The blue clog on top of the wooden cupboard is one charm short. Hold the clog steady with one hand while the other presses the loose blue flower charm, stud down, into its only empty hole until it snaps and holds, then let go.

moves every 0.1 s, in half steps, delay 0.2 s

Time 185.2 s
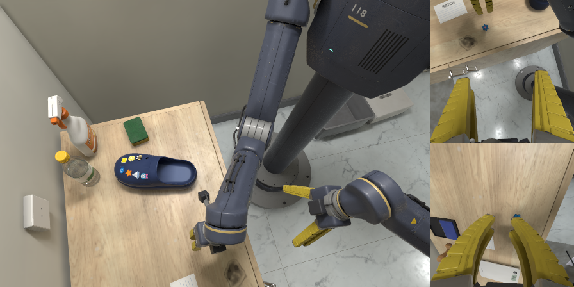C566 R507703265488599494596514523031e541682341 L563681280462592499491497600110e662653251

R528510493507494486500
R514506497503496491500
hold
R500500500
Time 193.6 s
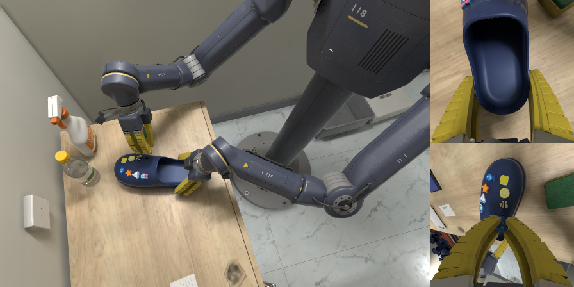C566 R456694333514591460506540592009e492693410 L484720320450587503505500600090e596678294

hold
hold
hold
hold
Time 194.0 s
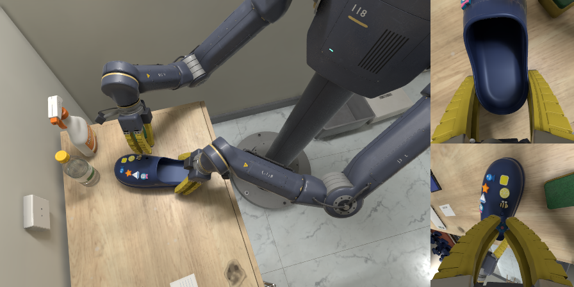C566 R456694333514591460506540592009e492693410 L484720320450587503505500600089e596678294

hold
L500500500500500500492
hold
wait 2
L500500500500500500504
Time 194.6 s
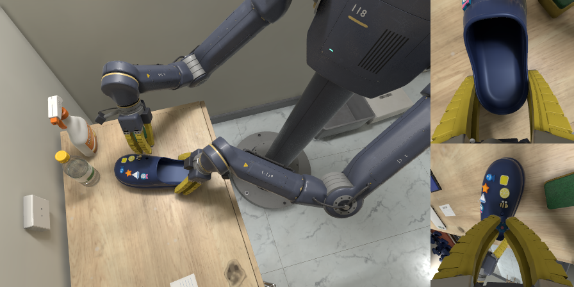C566 R456694333514591460506540592009e492693410 L484720320450587503505500600088e596678294

hold
hold
hold
L500500500500500500490
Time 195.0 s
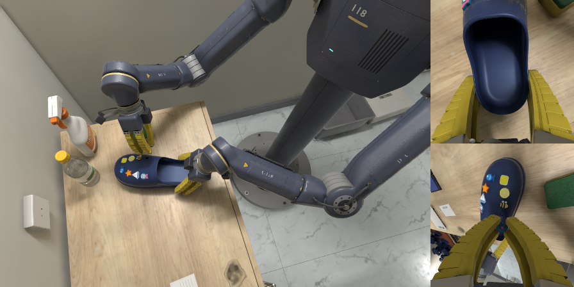C566 R456694333514591460506540592009e492693410 L484720320450587503505500600089e596678294

hold
hold
R498512495
R493524489
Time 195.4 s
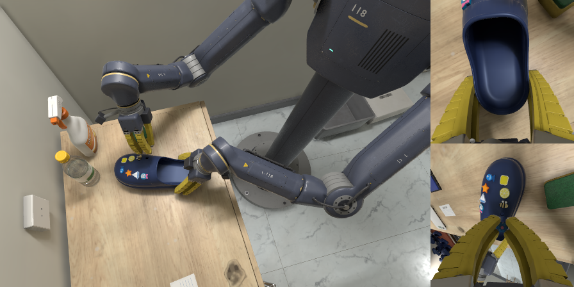C566 R456694333514591460506540592009e492693410 L484720320450587503505500600090e596678294

R494530487
R496530488e526516475
R499524491e525514477
R503516492
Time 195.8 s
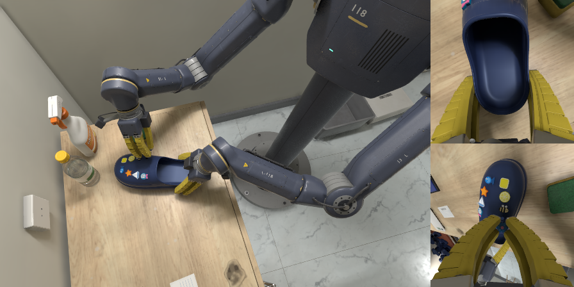C566 R455699331514591460506540592009e496695406 L484720320450587503505500600090e596678294

R502510494
R502510494
R501508496
R501510496500500500497
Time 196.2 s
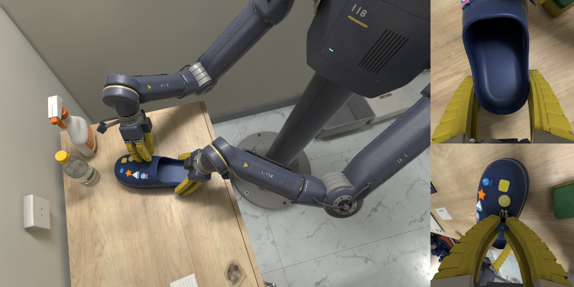C566 R455703330514591460506540592010e498697404 L484720320450587503505500600090e595678294

hold
hold
hold
hold
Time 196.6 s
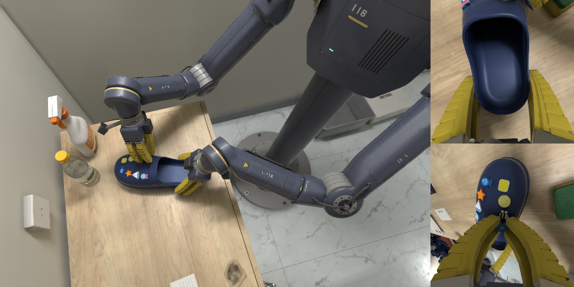C566 R456703329513591460506540592010e499697403 L484720320450587503505500600090e595678294

hold
R501502498500498500510
R500500500500498500506
hold
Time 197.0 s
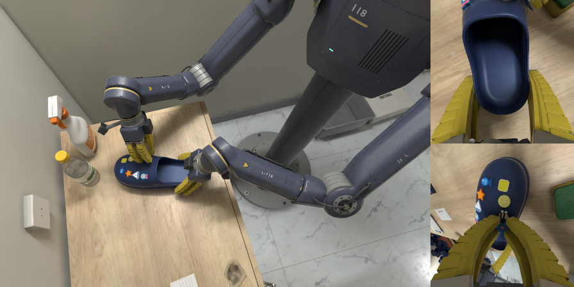C566 R456703329514591460506540592010e499697404 L484720320450587503505500600090e595678294

R500500500
R499496502
R499492504
R498490506
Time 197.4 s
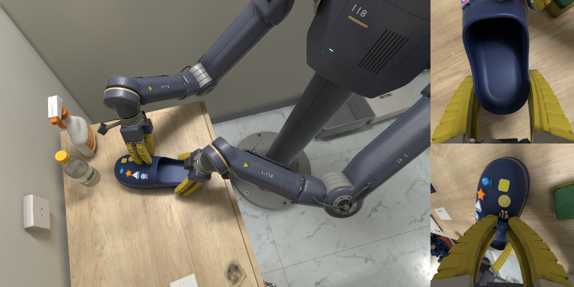C566 R456703329514591460505540592019e499697404 L484720320450587503505500600090e596678294

R499492504
R499494502
R500498500
hold
